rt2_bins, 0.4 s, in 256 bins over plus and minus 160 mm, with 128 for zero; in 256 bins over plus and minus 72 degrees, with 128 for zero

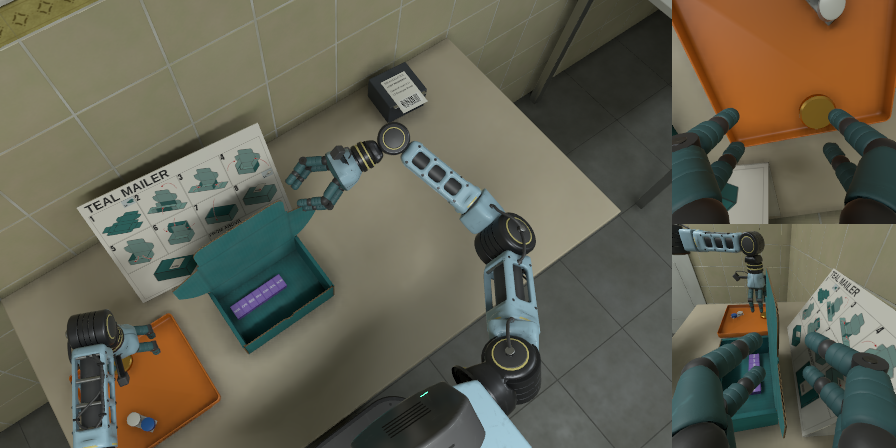R 593 -146 273, 17 94 -29, 98 -16 5, 38, tips 19 -27 131, 19 27 131, -19 27 131, -19 -27 131. L 568 324 101, 3 0 -100, 23 97 1, 80, tips 19 48 131, 19 -48 131, -19 -48 131, -19 48 131. Base. Camera 111 98 1331, 33 -23 -92, -58 -81 -1

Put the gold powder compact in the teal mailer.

0 128 128 128 128 128 128 168 128 128 128 128 128 128 128 128 128 128 128 128 142 151 123 127 131 142 71 128 128 128 128 128 128 128 128 128 128 128 128 128 128 128
